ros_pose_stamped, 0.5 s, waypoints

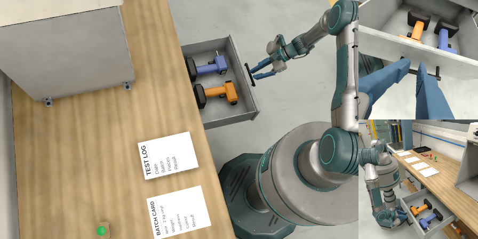R 379 -387 92, 51 50 -70, 70 -71 0, 20. Camera 344 411 1332, 16 -31 -94, -86 -52 2
pose: {position: {x: 0.3791, y: -0.3872, z: 0.0922}, orientation: {x: -0.852, y: -0.349, z: -0.360, w: 0.148}}
gripper: {position: 0.0196}

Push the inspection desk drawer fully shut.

pose: {position: {x: 0.4144, y: -0.3520, z: 0.0923}, orientation: {x: -0.852, y: -0.349, z: -0.360, w: 0.149}}
gripper: {position: 0.0000}
